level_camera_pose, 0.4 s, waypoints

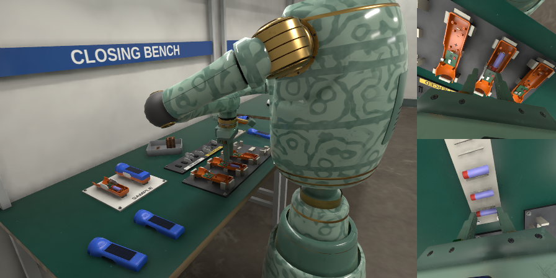R 61 422 1186, -1 100 0, 81 0 -58, 45. L 54 391 863, 0 100 6, -37 5 -93, 37. Base. Camera 452, -2 35 94, 100 5 0
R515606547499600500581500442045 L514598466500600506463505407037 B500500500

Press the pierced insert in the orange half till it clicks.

R515606547500600500581501442035 L514599463501599515494515401037
